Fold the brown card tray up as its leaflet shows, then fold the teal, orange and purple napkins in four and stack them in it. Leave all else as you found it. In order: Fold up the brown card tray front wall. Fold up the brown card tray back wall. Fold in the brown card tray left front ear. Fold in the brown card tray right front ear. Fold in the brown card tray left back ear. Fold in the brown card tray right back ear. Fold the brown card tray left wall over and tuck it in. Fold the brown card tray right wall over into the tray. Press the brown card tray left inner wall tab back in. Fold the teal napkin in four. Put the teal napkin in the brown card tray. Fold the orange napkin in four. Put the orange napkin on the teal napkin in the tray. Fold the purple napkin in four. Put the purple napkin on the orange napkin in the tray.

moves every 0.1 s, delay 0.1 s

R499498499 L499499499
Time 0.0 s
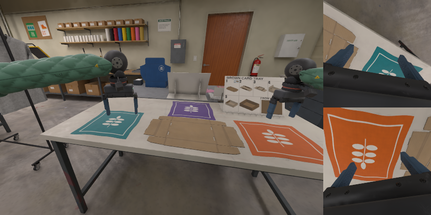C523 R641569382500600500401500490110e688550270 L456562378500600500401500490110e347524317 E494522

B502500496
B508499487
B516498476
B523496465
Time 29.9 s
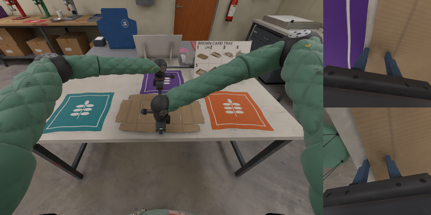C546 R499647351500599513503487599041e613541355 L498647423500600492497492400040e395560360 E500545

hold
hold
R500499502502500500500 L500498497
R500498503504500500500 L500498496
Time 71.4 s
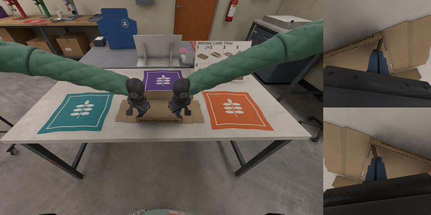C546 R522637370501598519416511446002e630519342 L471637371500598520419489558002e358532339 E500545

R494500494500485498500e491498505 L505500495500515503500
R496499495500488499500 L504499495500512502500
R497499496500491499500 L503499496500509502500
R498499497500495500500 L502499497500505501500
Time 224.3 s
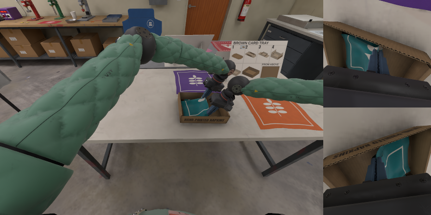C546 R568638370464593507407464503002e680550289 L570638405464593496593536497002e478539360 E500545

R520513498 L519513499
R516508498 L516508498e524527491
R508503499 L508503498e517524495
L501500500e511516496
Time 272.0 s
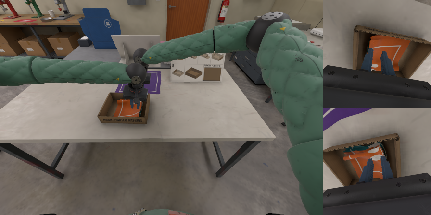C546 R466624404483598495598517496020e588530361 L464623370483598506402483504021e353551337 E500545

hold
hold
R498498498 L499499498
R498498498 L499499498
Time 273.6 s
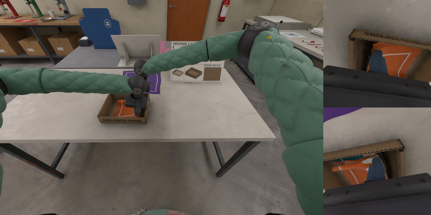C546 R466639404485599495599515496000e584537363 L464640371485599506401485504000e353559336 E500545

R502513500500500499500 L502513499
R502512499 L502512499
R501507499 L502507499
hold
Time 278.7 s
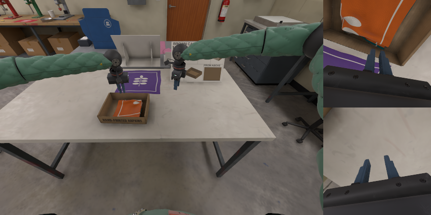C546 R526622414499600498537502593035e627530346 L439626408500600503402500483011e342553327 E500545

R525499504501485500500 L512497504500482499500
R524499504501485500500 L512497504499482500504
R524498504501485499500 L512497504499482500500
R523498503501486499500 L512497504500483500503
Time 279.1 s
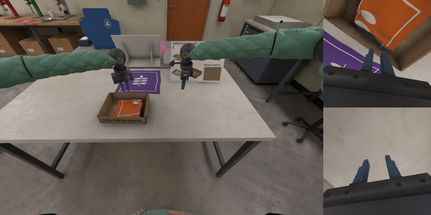C546 R536622417499600500515501599040e634532342 L444625410500600502410501456018e346554331 E500545

R514499501501491500500 L512497504500483500500
R505499500500497500503 L513496504500483500504
L512496504500483500500
L512497504500482499503
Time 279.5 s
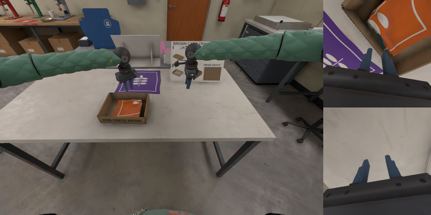C546 R542622418500600500501500600040e637532339 L449624412499600501425500434025e350554334 E500545

L511497504500482499500
L511497504500483500504e516500513
L513496504500483500500
L513496504500483500503
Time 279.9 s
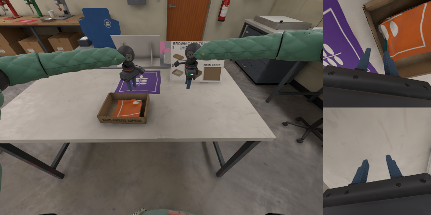C546 R542622418500600500502500600043e637532339 L455624414499600501445500416032e354554338 E500545

L512497504500483500500
L512497504500483500503
L512497504500482500500
L511497504500482499504
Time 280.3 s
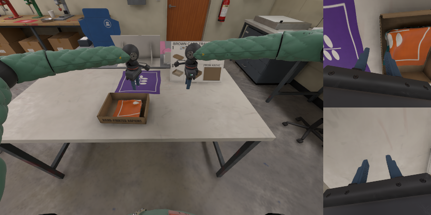C546 R542622418500600500502500600043e637533339 L461623417499600500473500404038e360554342 E500545

L512497504500483499500
L511497504500484500500
L507497502500490500500
hold
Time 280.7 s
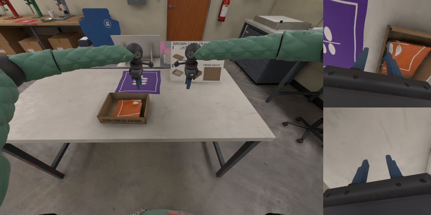C546 R542622418500600500502500600043e637532339 L465622419500600500495500400042e363554344 E500545

L500498499
hold
hold
hold
B501501500
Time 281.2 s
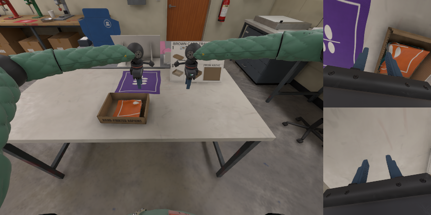C546 R542622418500600500502500600043e637532339 L466622419500600500498500400042e363554345 E500545

B503503500
B506507500
B510512500
B514516500
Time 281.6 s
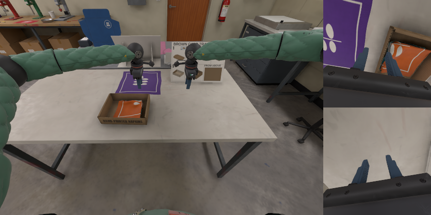C546 R542622418500600500502500600043e637533339 L465622419500600500498500400042e363555345 E500545

B516519500
B519523500
B522526500
B523527501
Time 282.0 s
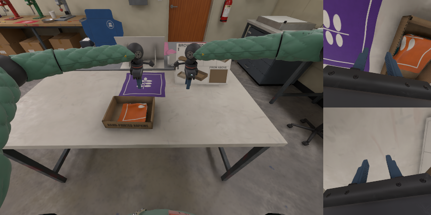C546 R542622418500600500502500600043e638533339 L466622419500600500498500400042e364555344 E500545

B525530501
B525530500
B526531500
B527532501
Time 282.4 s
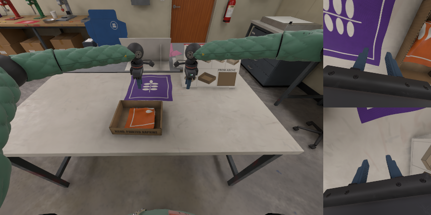C546 R542622418500600500502500600043e639533338 L466622419500600500498500400042e365554343 E500545

B526531501
B525529500
B523527500
B521526501
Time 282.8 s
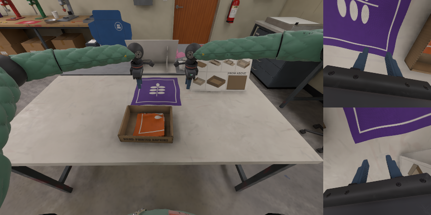C546 R542622417500600500502500600043e638532339 L466622419500600500498500400042e364554344 E500545

B519523500
B516519500
B513516501
B511512500
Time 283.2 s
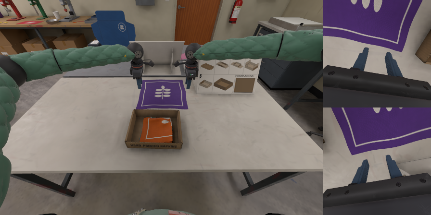C546 R542622417500600500502500600043e638532339 L466622419500600500498500400042e363554344 E500545

B507507500
B503504500
hold
hold
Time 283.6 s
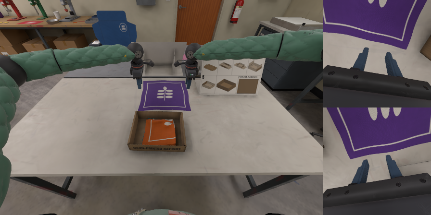C546 R543622417500600500502500600043e638532339 L466622419500600500498500400042e363554344 E500545

hold
hold
hold
hold
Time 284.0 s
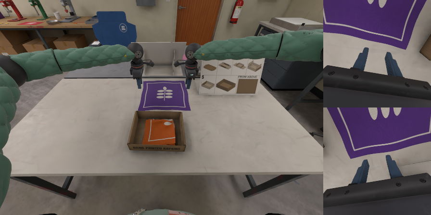C546 R542622418500600500502500600043e637533339 L466622419500600500498500400042e363554345 E500545

hold
hold
R502513507 L502513506
R504528516500499500500 L503528513500499500500
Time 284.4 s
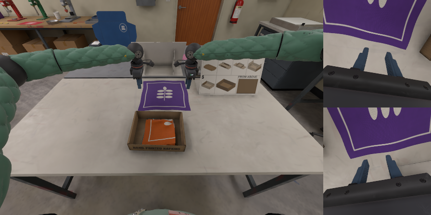C546 R543624419500600500502500600043e637534341 L466624421500600500498500400042e364556346 E500545

R504535520 L503535516500498500500
R504533520500498500500 L503534517
R504531518 L504532515501498500500
R504529516501499500500e482522513 L503530513
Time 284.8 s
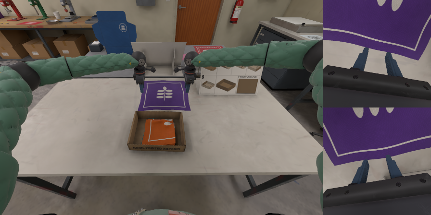C546 R544638427500600499499501600043e633541343 L467638427500600499500499400042e369561347 E500545

R502521509e484516511 L502520508
R501510503 L500511501
R500506499 L499506499
R499506499 L500505499
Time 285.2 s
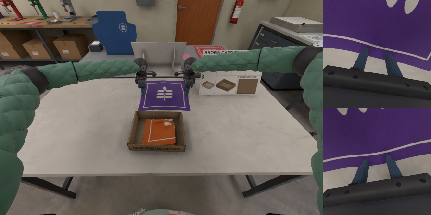C546 R545647430500600500499500600043e630546345 L468647429500600500501500400042e372567349 E500545

L500503499
hold
R500500499500500500497
R500500499500500500490 L500499499500500500492
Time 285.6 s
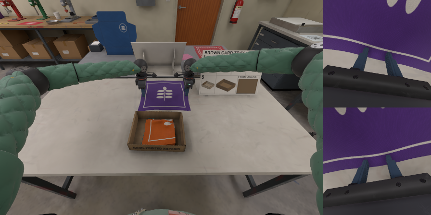C546 R545648431500600500499500600043e629547346 L468648430500600500501500400042e372568349 E500545

R500499499500500500490
hold
hold
hold
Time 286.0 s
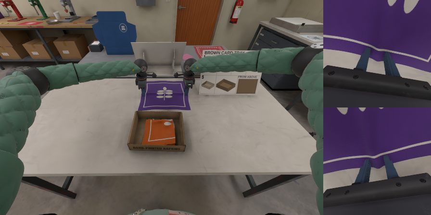C546 R545648431500600500499500600033e629547346 L468648430500600500501500400034e373568349 E500545

hold
R500500499500500500495 L500499499500500500493
hold
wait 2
R500499498500500500492 L500499499500500500493
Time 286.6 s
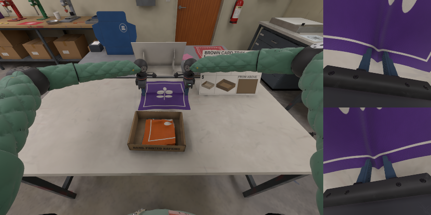C546 R545648431500600500499500600028e629547346 L468648430500600500501500400027e373568349 E500545

hold
hold
hold
R500500499500500500493 L499499499500500500493
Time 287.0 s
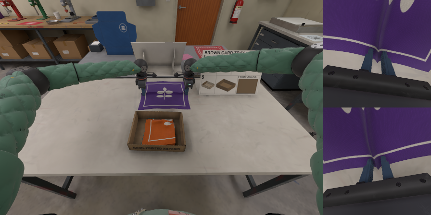C546 R545648431500600500499500600020e629547346 L468648430500600500501500400020e373568349 E500545

hold
L500499499
hold
R500499499500500499495 L500499499500500500495
hold
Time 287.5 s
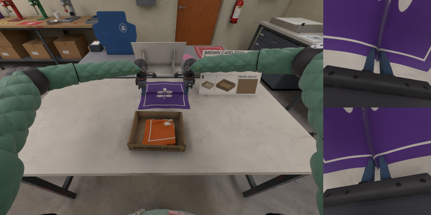C546 R545648431500600500499500600006e629547346 L468648430500600500501500400007e373568349 E500545

hold
hold
R500500499500500500495 L500499499500500500495
hold
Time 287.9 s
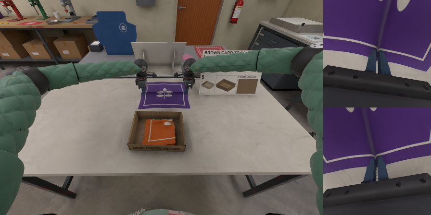C546 R545648431500600500499500600002e629547346 L468648430500600500501500400002e373568349 E500545

hold
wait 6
R499492496 L499492497
R498484493 L498483494
R497476488 L497475489
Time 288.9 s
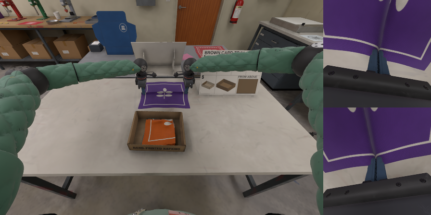C546 R545645429500600500499500600002e630545345 L468646429500600500501500400002e371566348 E500545

R497470483 L496470484
R495466477 L495467478e490486495
R493466472500501500500 L493466473500501500500
R492465468e506485494 L492466470
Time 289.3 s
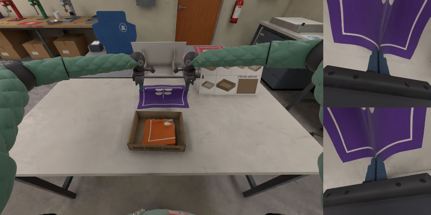C546 R543634422500600500499500600002e634540343 L466633422500600501501501400002e366561346 E500545

R492465465e508483492 L491465467
R491465462e507484492 L491466464
R490466459499501500500e507485492 L490466461499501500500
R490468459e506488493 L490468461
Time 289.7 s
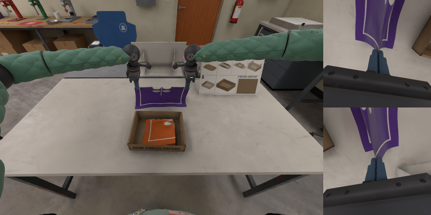C546 R539619407500600501500499600002e640531337 L462619407500600501500501400002e356553340 E500545

R490470460499501500500e505487493 L491470462
R492474464e504489494 L492474465500501500500
R493479470e503492496 L493479471
R496488482500501500500 L496487484
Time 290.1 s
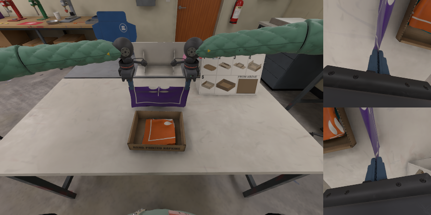C546 R535607391500600500501500600002e644524333 L458607392500600501498501400002e347548332 E500545

R499495493
hold
hold
L500498498
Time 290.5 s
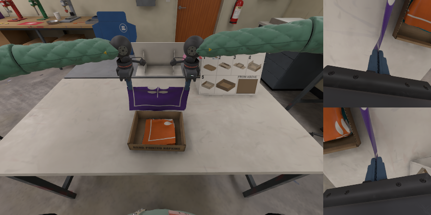C546 R534605388500600500502500600002e644522331 L457606390500600500498500400002e345547331 E500545

R500498498
L499497497
R499498499 L499497497
R499498499
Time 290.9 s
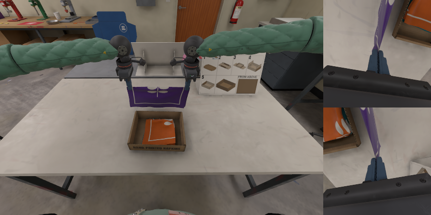C546 R534605388500600500502500600002e645522332 L457605389500600501498501400002e345547330 E500545

hold
R500499499 L500499499
hold
hold
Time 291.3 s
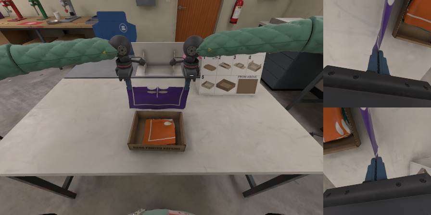C546 R534605388500600500502500600002e644522332 L457605389500600500498500400002e345547330 E500545

hold
hold
hold
hold
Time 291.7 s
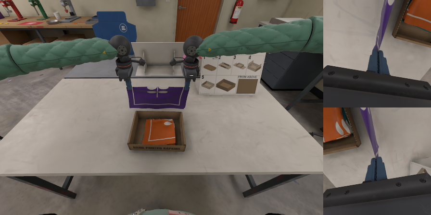C546 R534605388500600500502500600002e644522332 L457605389500600500498500400002e345547330 E500545

hold
hold
R501502503497500500500 L500502504497500500500
R501507509494500500500 L500507510494500500500
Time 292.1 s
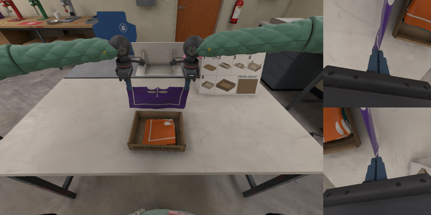C546 R534606389500600498502502600002e644522333 L457606390500600499498499400002e345547331 E500545

R500513517492500500500 L501513517492500501500
R500518522490500500500 L501517521490500501500
R501522526488500500500 L500521526488500500500
R501525528487500500500 L501524528487500500500
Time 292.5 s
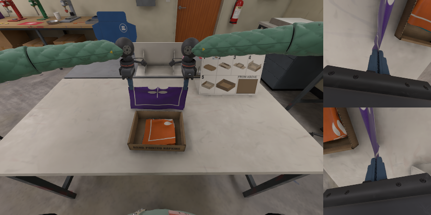C546 R534614398500599483502517598002e637529339 L457613399500599483498483402002e353552337 E500545

R501527529487500500500e469526525 L501527529487500501500
R501528529488500500500e466527525 L500529529488500500500
R500529528488500500500e463530525 L500529528488500500500
R500530528487500500500e459533525 L500530528487500500500
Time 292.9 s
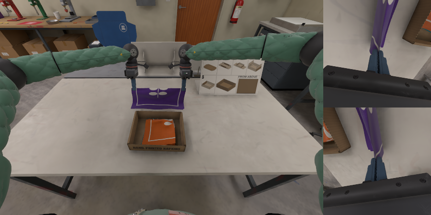C546 R534625409500594466502534594002e628536346 L457625411500594466498466406002e362557343 E500545

R501529526488500500500 L501529527488500501500
R501528524489500500500 L501528524489501501500
R501526522491500500500 L501524521491501500500
R500522519493500500500 L500521519493500500500
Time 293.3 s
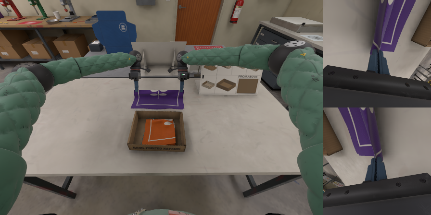C546 R535638421499586449502551586002e614548354 L458638422499586449498449414002e377565351 E500545

R500516517496500500500 L500516518
R500510515 L500511515499500501500
R500505509 L500505509
R501501502
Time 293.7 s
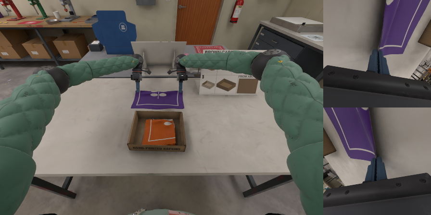C546 R535645428499583444502556583002e603557358 L458645430499583444499444417002e388571356 E500545

hold
hold
hold
hold
L501500500
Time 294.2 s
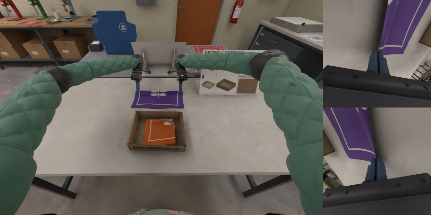C546 R535645429499583444502556583002e603557358 L458645430499583444499444417002e389571356 E500545

R501499500 L501500501
hold
hold
R500498499500500500514 L500498498500500500514
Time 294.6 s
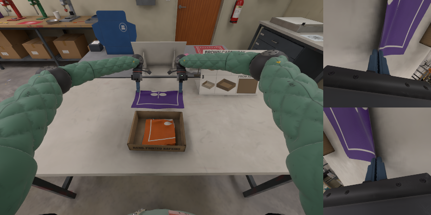C546 R535645429499583444502556583002e602557358 L458645431499583444499444417002e390571356 E500545

hold
R500497499 L500497499
hold
R500496499500500500506 L500496500500500500506
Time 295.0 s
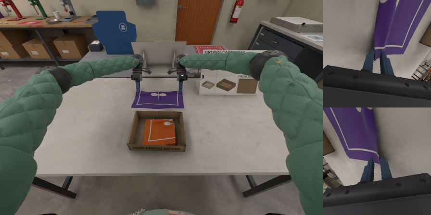C546 R535645429499583444502556583016e602557358 L458645431499583444499444417016e390571356 E500545

R500491503 L500491503
R500484508500500500506 L501484508500500500506
R500481511 L501480511
R500480510501499500500 L501479511501499500500e522493508
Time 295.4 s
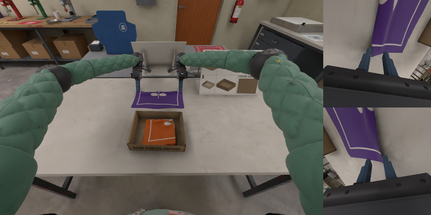C546 R535642431499583444502556583028e601556359 L458642433499583444499444417028e392570357 E500545

R499485498504494502500 L505485506503494503500
R497489485506488505504 L510489502505489506504
R496492479507486506500 L513493499506487507500
R495493479507486506500e509496497 L513492499506487506500
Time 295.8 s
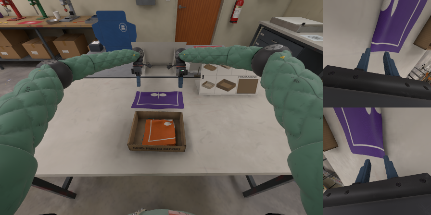C546 R534636431501585448492552585032e604552358 L460636436500585447508447415032e393565358 E500545

R495493480507486506500e510496496 L512493499506486506500
R494493480507486507504e510496496 L511493500506486507504
R494494480507486507500e511498495 L511493499506486507500
R494493480507486506500e511501495 L512493499506486506500
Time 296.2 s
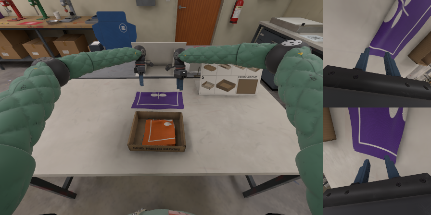C546 R531634423502591458469540586036e612547355 L465634437501589455531457415036e391562358 E500545

R494491480507486506500 L512492499506487506500
R494493479508486506504 L511494499506486507504
R494493480507486506500 L511493499506486507500
R493493480507486506500 L512493499506486506500
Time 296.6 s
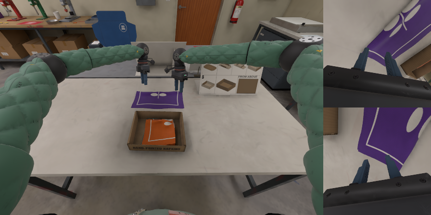C546 R529631414502595470448527581040e621544350 L471631437501593464552469420040e391559358 E500545

R487496483506485505500 L514496498506485505500
R482499488505485503500 L514499496505484503500
R479501489505484501500 L514500495505484503500
R479500489505484501503 L514500496505485503503
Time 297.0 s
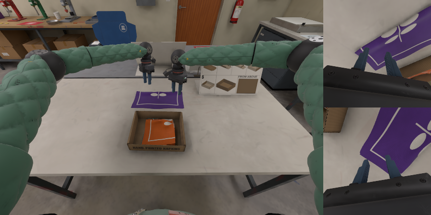C546 R522630407501598480427515567040e623543349 L477630436501596473573481434040e390556358 E500545

R480500489505484502500e486500507 L515500495505484502500
R480500489505484502500e486501507 L515500495504484502500
R479499489505484502500 L515500495504484503500
R480500489505484501500 L515500495505484503500
